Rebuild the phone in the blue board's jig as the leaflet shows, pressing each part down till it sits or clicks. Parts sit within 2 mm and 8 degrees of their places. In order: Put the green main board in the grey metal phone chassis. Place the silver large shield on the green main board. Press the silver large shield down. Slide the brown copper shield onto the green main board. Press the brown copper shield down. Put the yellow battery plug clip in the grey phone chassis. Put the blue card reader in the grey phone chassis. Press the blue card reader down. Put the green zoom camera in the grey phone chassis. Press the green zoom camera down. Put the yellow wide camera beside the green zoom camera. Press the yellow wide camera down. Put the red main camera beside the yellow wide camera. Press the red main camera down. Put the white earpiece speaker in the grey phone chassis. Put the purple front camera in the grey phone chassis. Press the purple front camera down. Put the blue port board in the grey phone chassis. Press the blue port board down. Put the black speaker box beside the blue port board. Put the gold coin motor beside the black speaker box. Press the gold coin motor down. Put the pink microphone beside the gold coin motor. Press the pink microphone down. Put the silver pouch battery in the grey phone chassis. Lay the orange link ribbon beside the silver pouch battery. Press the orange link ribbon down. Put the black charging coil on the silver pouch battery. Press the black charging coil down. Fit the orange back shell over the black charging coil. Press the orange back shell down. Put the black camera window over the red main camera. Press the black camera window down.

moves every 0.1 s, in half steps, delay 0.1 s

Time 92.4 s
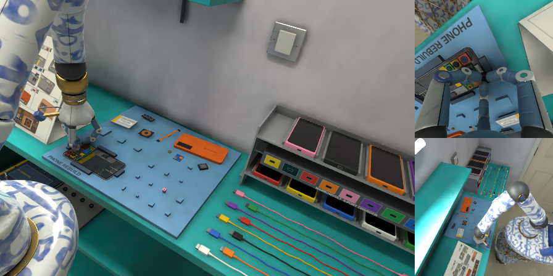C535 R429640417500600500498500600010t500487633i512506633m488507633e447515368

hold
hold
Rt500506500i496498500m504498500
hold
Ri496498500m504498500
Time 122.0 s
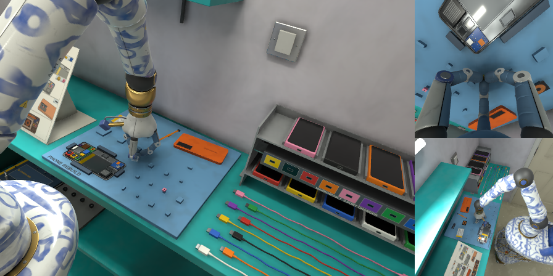C535 R471637406500600500502500600005t500489633i509505633m491505633e464512353

R434502453500424500500
R439504456498430501500e494488480
R454506468498446501500e501494487
R471506478498466501500
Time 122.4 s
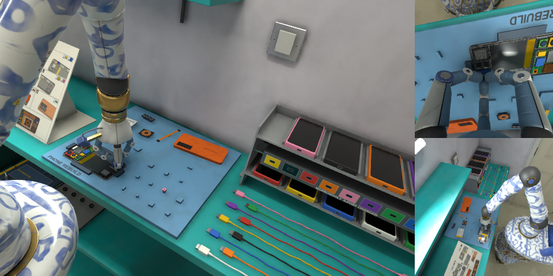C535 R458638398501600500454500589005t500489633i509505633m491505633e462509349

R486504490498484501500
hold
hold
R500500500
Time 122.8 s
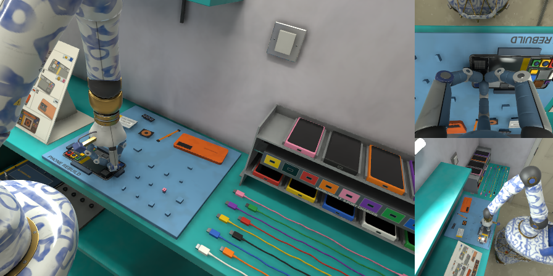C535 R456638397500600500448500585005t500489633i509505633m491505633e462509349

R500502500
R500506500
R500510500
R500512500
R499510498
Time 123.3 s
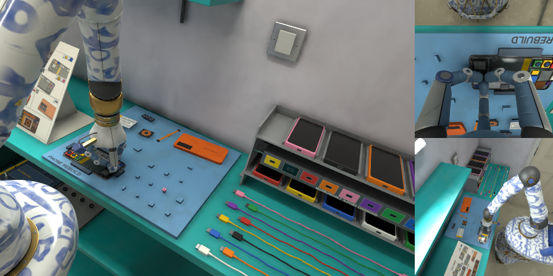C535 R456640397500600500448500585005t500489633i509505633m491505633e462510351

hold
R500500500
hold
hold
Rt500501499i498499499m501499499
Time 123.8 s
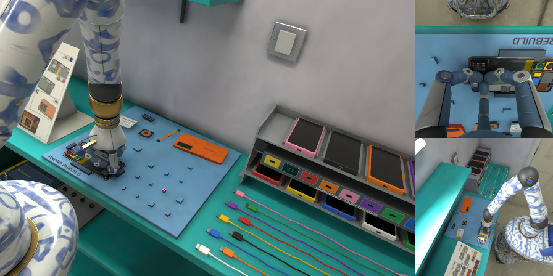C535 R456641396500600500448500585005t500489633i509505633m491505633e463510351

Rt500501500i499500500m501500500
Rt500499500i501501500m499501500
Rt500498500i502501500m498501500
Rt500497500i503501500m497501500
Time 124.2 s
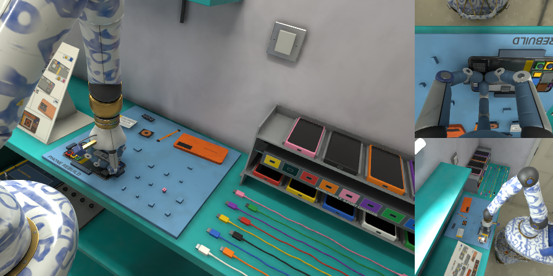C535 R456641396500600500448500585006t500488633i509506633m490506633e463510351

Ri503501500
Rt500498500
Rm499501500
R500498500
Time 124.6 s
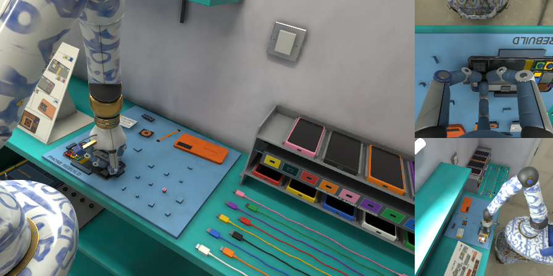C535 R456641397500600500448500585011t500487632i512507633m488507633e463510351

R500494500
R500492500t500498501
Rt500500501
Rt500501500
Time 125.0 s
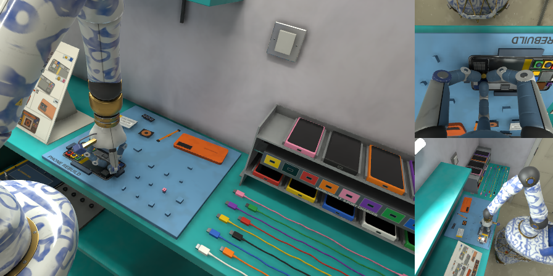C535 R456640397500600500448500585012t500486633i512507633m488507633e462510350

hold
Ri500500499
Rt500505500i495497500m505497500
Ri495498500
Rt500505500i495498500
Rt500505499i495497499m505497499
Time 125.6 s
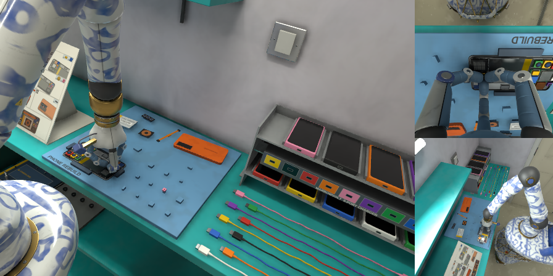C535 R456640397500600500448500585002t500491633i508505633m492505633e462510350

R499502498t500501499i499499499m502499499
R502506499t500502498i496498497m504498497
R502508499t500503498i496498497m504498497
R500508500
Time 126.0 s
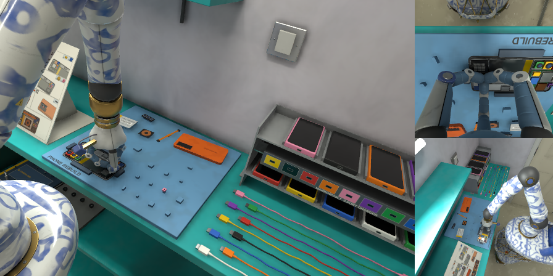C535 R457641396500600500448500585000t500492632i507504633m493504633e463510351

R500508500t500503499
hold
R500502500
R500492500
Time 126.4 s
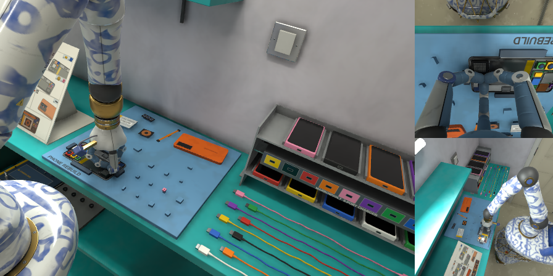C535 R457641396500600500448500585000t500492632i507504633m493504633e463511351

R499488498
hold
R500498500
hold
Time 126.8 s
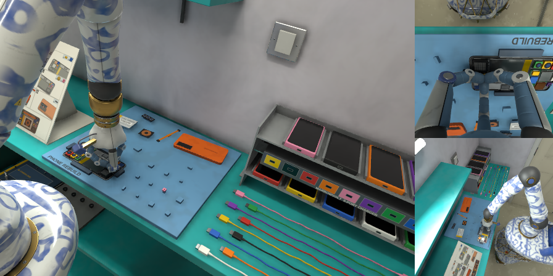C535 R456639396500600500448500585000t500493633i507504633m493504633e462510350

hold
R513494494t500501499i497498498m502498498
R533488488t500496499i502501499m497501499
R561486476t500490500i508504499m492504499
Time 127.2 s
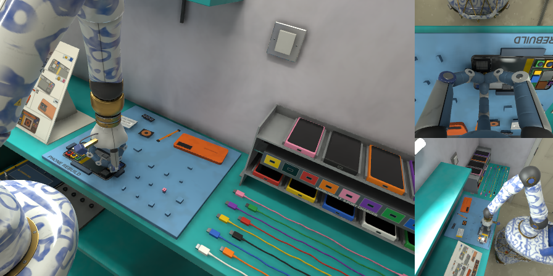C535 R460638395500600500448500585001t500492633i507504633m493504633e463509348

R589488467t500489500i510506500m490506500
R603490460
R607494459500498500500t500496500
R607498459i502501500
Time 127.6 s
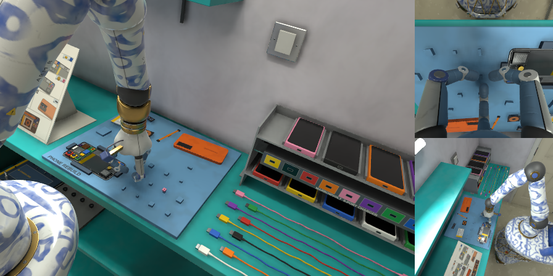C535 R479636387499600500447500585022t500481633i516510633m483510633e470509338

R601500461
R574504470
R545506482e522512483
R522506493
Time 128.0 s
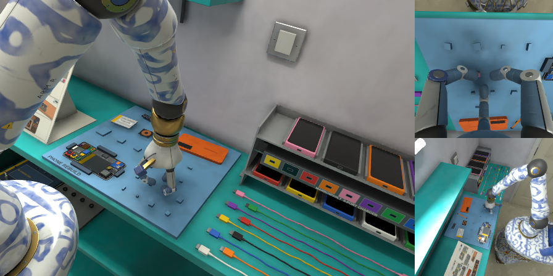C535 R496637381499600500447500585023t500480633i517510632m483510633e477512332

hold
hold
hold
R498506501t500503500i498499500m502498500
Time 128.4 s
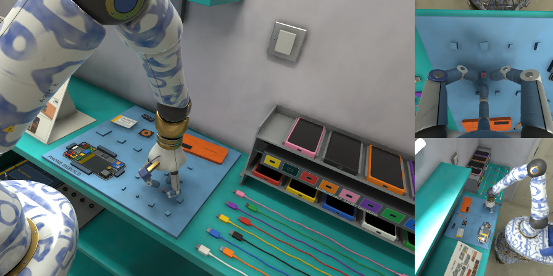C535 R497637380500600500447500585023t500480633i517510632m483510633e477513331

R498514501502502499500t500505500i496498500m504497500
R498514501t500505500m504497500
R500510500t500504500i496497500m505498500
Rt500504500i496497500m505498500
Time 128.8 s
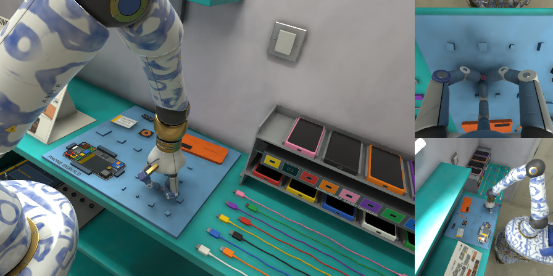C535 R497640381500600500448500585014t500486633i513508632m487507633e478514333

Rt500504500i496497500m505498500
Rt500504500i496498500m505497500
Rt500504500i496498500m505497500
Rt500502500i498499500m502498500
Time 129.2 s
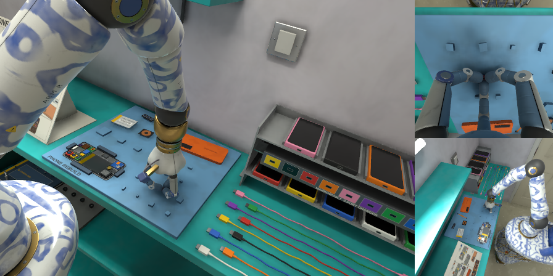C535 R497640381500600500448500585005t500489633i510506633m492505633e478514333

Rt500502498i497498497m503498497
R500492500
R497484499
R488482503m502499498
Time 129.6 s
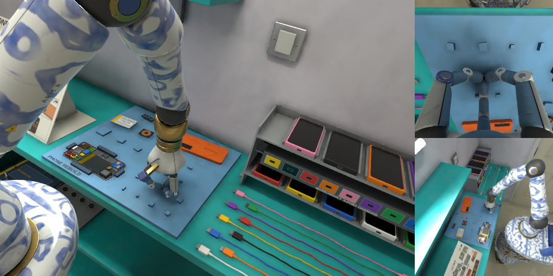C535 R496638381500600501448500585005t500489633i510506633m492505633e477513332

R471486510
R444490521
R419492530
R405496535
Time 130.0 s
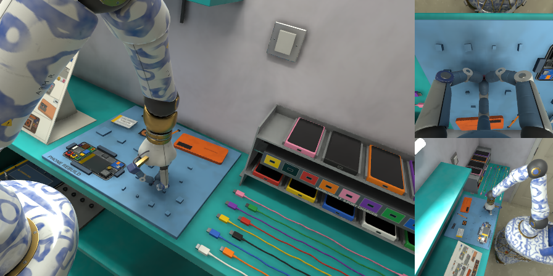C535 R486636385501600500448500585005t500489633i510506633m492505633e472510335

R401500535
R402504534
R409506532
R430508525
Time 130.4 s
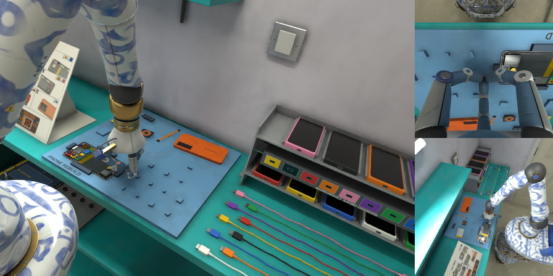C535 R465637392501600500448500585005t500489633i510506633m492505633e463508344

R457508515
R480506506
hold
hold
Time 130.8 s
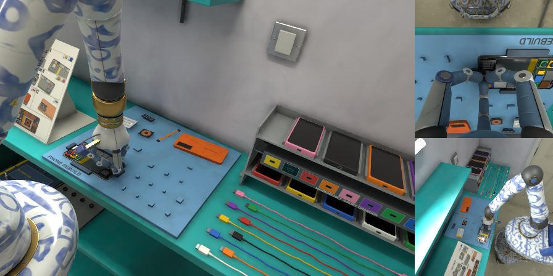C535 R459638394501600500448500585005t500489633i510506633m492505633e462508347

Ri497497498m502500499
hold
R503506501
R504512502
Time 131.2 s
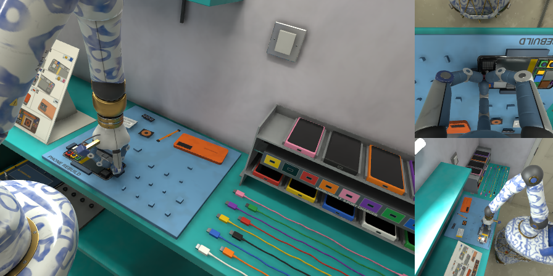C535 R460638394500600501448500585005t500489633i510506633m492505633e462509347

R502514503
R501508502500502500500
R500504500
hold
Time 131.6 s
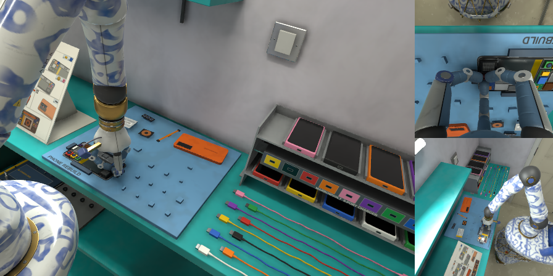C535 R460640395500600500449500586005t500489633i510505633m492506633e463510349

hold
Ri498498498m501499499
Rt500501500i499499500
Rt500499500i501500500m499500500
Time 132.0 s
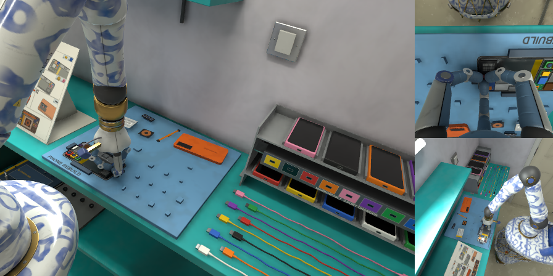C535 R460641395500600500449500586005t500489633i510505633m492506633e463510349

Rt500498500i501501500m499501500
Rt500497500i502501500m498502500
Ri503502500m498502500
Rm498501500
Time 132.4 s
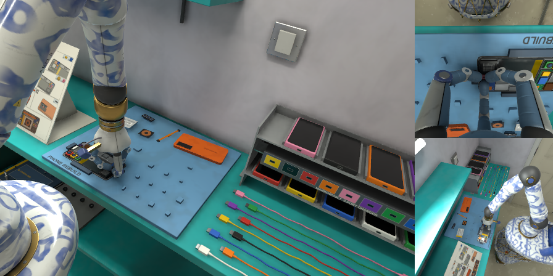C535 R460641395500600500449500586010t500486633i512506632m490507633e463510349

hold
hold
R500496500
R500492500
Rm499500500
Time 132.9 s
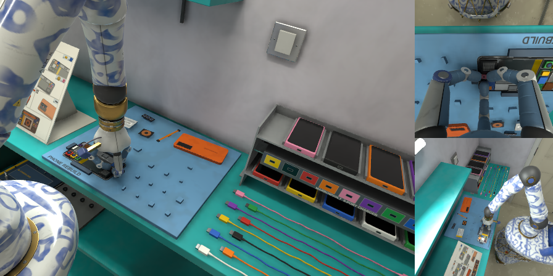C535 R460640395500600500449500586012t500486633i513507632m489507633e463509349

Ri499500501
hold
Ri499500500
Rt500503500i497499500m503498500
Rt500505500i495497500m505497500
Rt500505500i495497500
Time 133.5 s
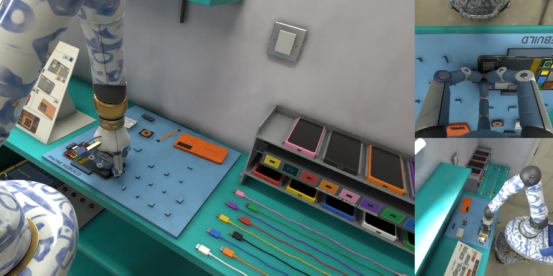C535 R460640395500600500449500586007t500488633i510506633m490506633e463509349

Rt500505500i495497500m505497500
Rt500505499i495497499m505497499
R500502500t500502499i497499498m502498498
R499504498t500503498i496497497m504497497
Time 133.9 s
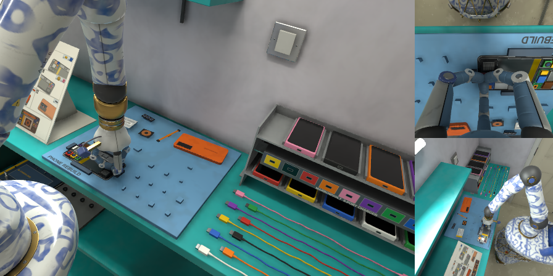C535 R460640395500600500449500586000t500492633i507504634m493504634e463509349

R499508498i495497497
R500508500
hold
hold
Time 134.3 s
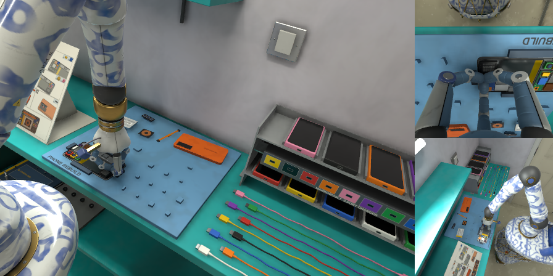C535 R460641394500600500448500586000t500492633i507504633m493504633e463510349

R500496500
R500488500
R500488500
hold
hold
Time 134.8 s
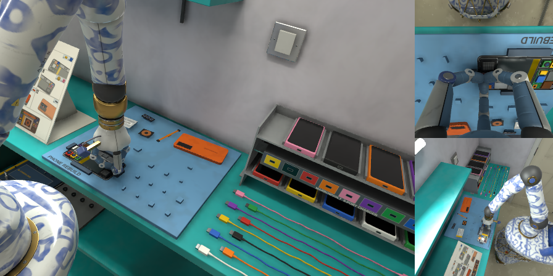C535 R460639394500600501448500586000t500492633i506503634m493504633e462509348

hold
R497494514499502503500t500501499i499499498m502499498e510506501
R495490532499506503500t500489504i509506503m491505503e513508506
R490488560501512504500t500477506i522513505m478512506
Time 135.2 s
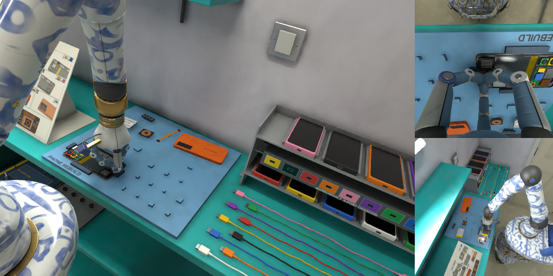C535 R459638398499600500450499587002t500490634i508504634m492504634e464510348

R483486586502516506500t500473506i525515506m475515506
R481488602503518508500t500480503m481511504
R482490606504520509500
R482492606504520509500
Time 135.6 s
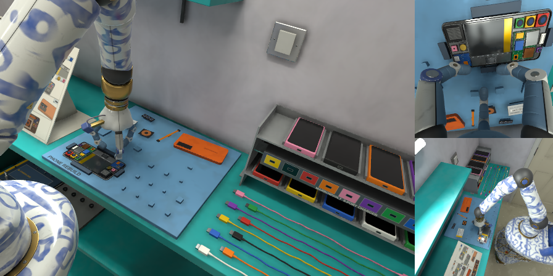C535 R456635417494600502462496592056t500464640i531518640m469518640e466516358

R480492607504520509500
R481494604503520508500
R481498604503520508500
R483500603503520508500
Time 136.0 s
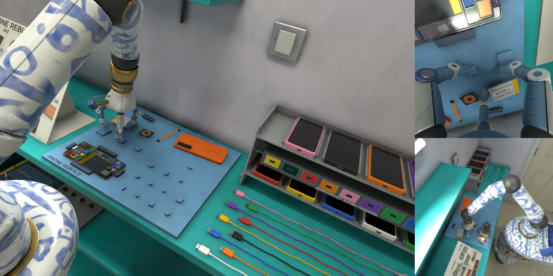C535 R451634440488599504476493597059t500463640i533519640m468519640e466526370

R484502598503518508500
R487504574503514505500
R491506544502508503500
R496504519
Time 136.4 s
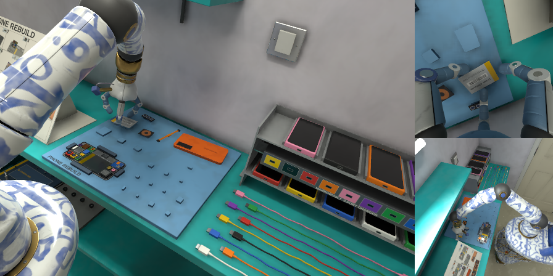C535 R448635455484599505486492599059t500463640i533519640m468519640e464536379

R500502507503502501500
hold
hold
R500508500
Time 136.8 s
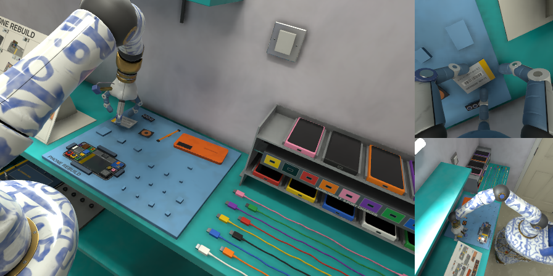C535 R448636456484599507487491599059t500463640i533519640m468519640e464536380

R498514501
R497516499
R499512498
hold
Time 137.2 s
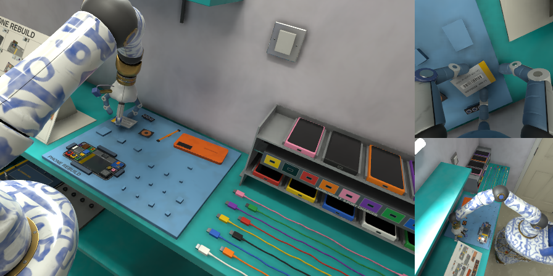C535 R448638456484598507487491599059t500462640i533519640m468519640e464537381

R500502500
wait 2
Ri496498494
hold
Ri496498494
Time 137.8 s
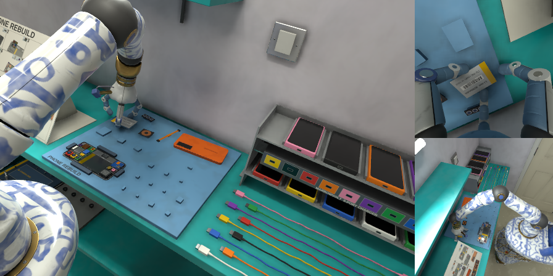C535 R448639456484599507487491599057t500462640i529517636m467519640e464537381

Ri499499500
Rt500503499i498499501m504497499
Rt500505498i497498500m506496498
R500494500i496498498
R502484499i497498498
R502480492t500505497i497498497m505496496
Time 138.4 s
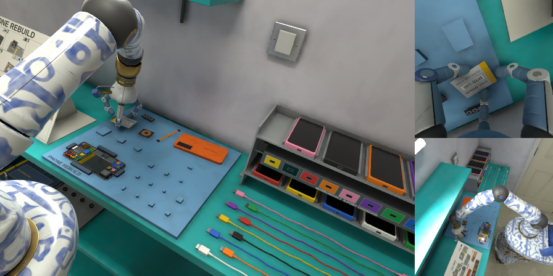C535 R448638456484599507487491599051t500464639i525515634m470519639e464537380

R500484478t500505497
R495488453500502500500t500505497m504495496e511466466
R488488421500506500500
R487490398498506501500
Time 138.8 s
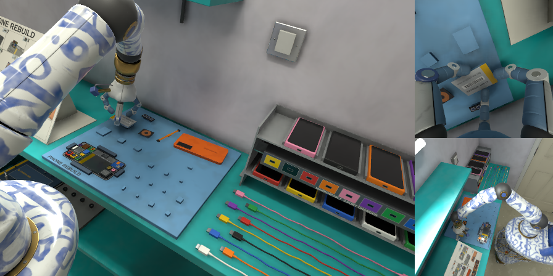C535 R447635449484598507488491599048t500466637i523513631m470520637e465529373

R486492389498506501500
R485496387498506501500
R482498384498508501500
R484500386498508501500
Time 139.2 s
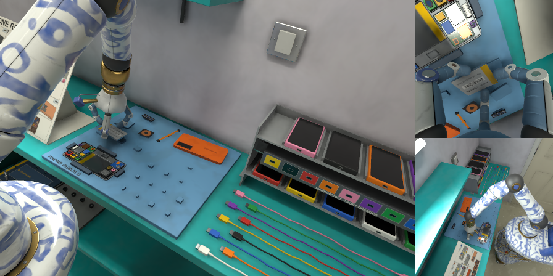C535 R444634427484598509493490599048t500466636i523513631m470520637e463516359

R484502390498506501500
R486504408497504499500
R492508438497504499500
R497508466
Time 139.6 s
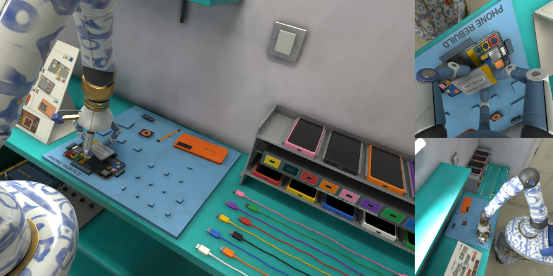C535 R441634406485598509498490600048t500466636i523513631m470520637e459508350

R498504487
R499500496
hold
hold
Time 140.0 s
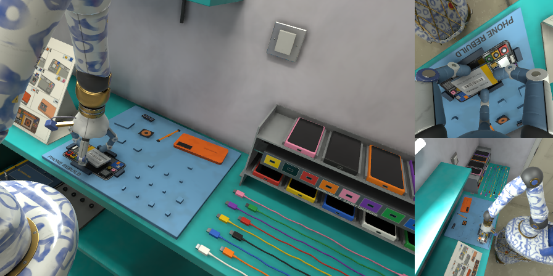C535 R441635403485598509498491600048t500466636i523513631m470520637e459508349

R499510498504502485500
R499518498508502473500
R497516499507502478500
R500512500
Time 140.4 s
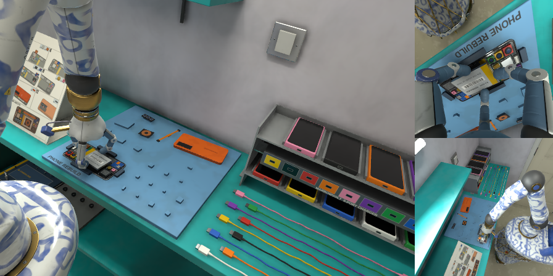C535 R441638403497599512498488599048t500466636i523513631m470520637e449506353

R502506499502500499500t500503499m504493497
hold
hold
hold
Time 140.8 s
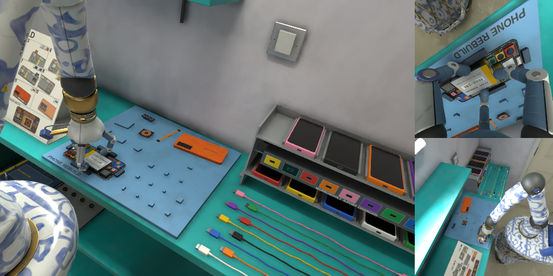C535 R441639403498599513498487599049t500465636i523513631m469519637e448506353

R498500501500498500500
hold
R499500498500498500500
R499500498
hold
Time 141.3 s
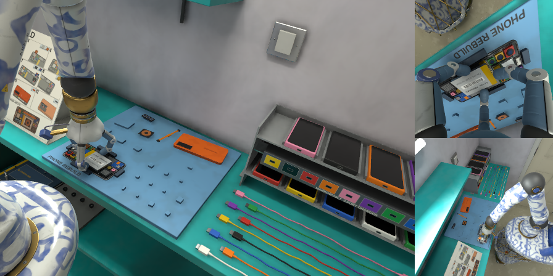C535 R441639403498599513497487599049t500465636i523513631m469519637e448506353

hold
Rt500501500m503497499
Rt500501500m501500500
Rt500499501i501501500m499500501
Rt500498502i502501500m498501502
Rt500496504i503502500m497501503
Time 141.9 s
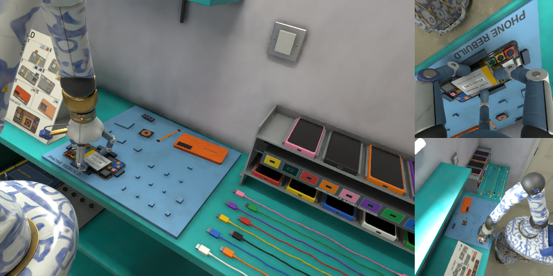C535 R441639403498599513497487599050t500465636i524514631m468520638e448506353

Ri503502501m497501504
R500502500t500495504i503502502m499501503
Rt500494503i502501502m501499500
Rt500495502m502499498
Rt500496501
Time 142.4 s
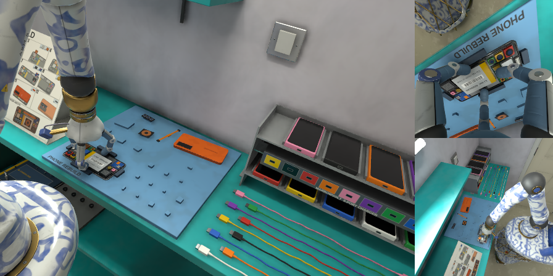C535 R441638403498599512496488599054t500465638i527516633m467520640e448506353

Rt500496500
Rt500496500
Rt500496500
Rt500497500
hold
